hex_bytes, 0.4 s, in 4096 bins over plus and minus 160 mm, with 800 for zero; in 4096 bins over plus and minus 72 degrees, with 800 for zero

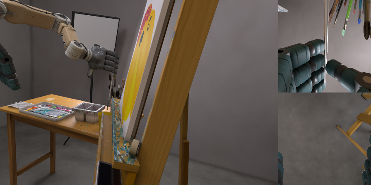R -396 129 514, 0 100 0, 72 0 69, 156, tips 0 -96 181, 43 93 184, 14 93 184, -14 93 184, -43 93 184. L -134 159 1307, 68 28 68, -73 17 66, 0, tips 0 15 179, 43 -9 183, 14 -9 183, -14 -10 183, -43 -9 183. Camera 566, 2 23 97, 100 -9 0

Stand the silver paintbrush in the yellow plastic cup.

800800800800800800000800800800800800800800800800800800800800800800A3886D8858098227F6FFF800800800800800800800800800800800800800800800
